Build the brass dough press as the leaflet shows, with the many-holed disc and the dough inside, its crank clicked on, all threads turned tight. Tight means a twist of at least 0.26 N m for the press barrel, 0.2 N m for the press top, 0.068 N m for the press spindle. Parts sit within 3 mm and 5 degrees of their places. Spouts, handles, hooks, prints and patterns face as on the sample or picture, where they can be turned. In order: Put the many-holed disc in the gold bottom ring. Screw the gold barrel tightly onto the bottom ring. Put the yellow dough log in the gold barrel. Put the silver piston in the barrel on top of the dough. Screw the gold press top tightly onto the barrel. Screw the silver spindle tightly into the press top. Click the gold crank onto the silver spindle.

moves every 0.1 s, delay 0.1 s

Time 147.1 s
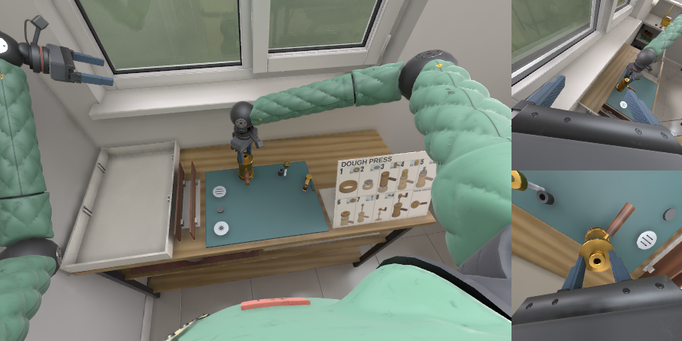C553 R492679402500600500442500419043e605574372 L393592414573551546552502415110e367640289

R501498499500500500460
R501498499500500500460
R501499498500500500460
R500499499500500500463
hold
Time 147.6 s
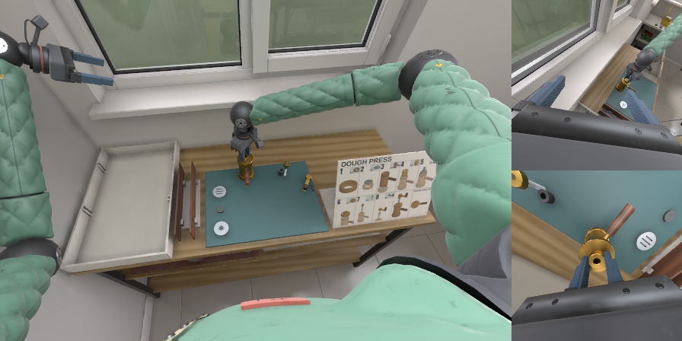C553 R492679402500600500443500418027e605574373 L393592414573551546552502415110e367640289

hold
R501499499500502500500
R501499499500519500500
R501500499500540500500
R501501499500552500500
R501502499500556500500e496515498
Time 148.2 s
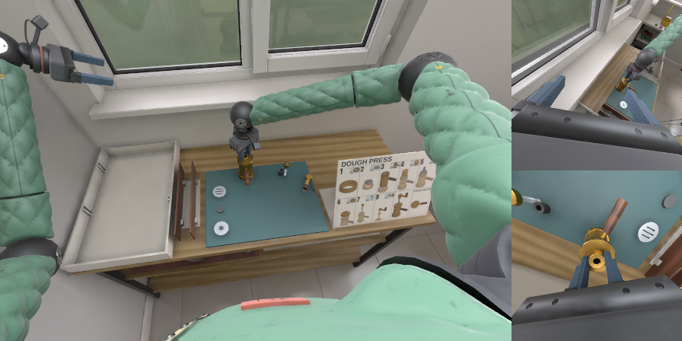C553 R492679402500600500429500430027e606576372 L393592414573551546552502415110e367640289

R501502499500556500500
R501502499500557500500
R501502499500557500500
R501502499500558500500
R502502499500556500500e496516497
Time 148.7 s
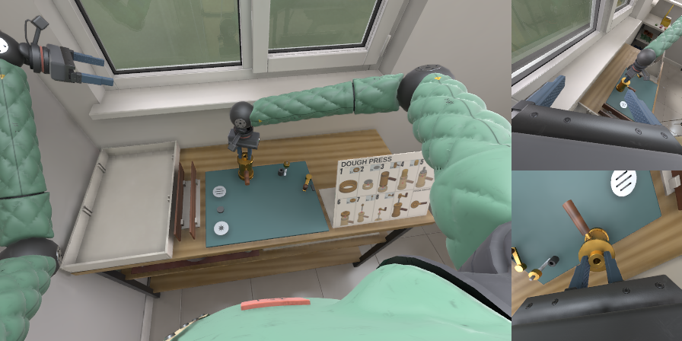C552 R492679402500600500403500522027e607582370 L393592415573551546552502415110e367640289

R502502499500557500500
R502502499500558500500
R502502499500556500500
R502502499500556500500e495515497
R502502499500557500500
